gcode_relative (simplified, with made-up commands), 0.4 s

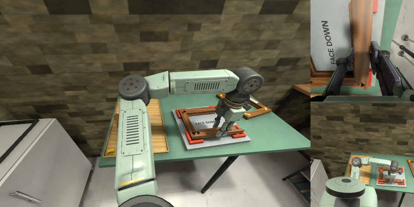R 515 -365 73, 0 0 -100, -100 4 0, 33. Base. Camera 241 -16 490, 77 -15 -62, -19 -98 0

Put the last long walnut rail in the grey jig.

G91 G1 X2.3 Y0.1 Z-18.2 A0.0 B0.0 C0.0 S24.0
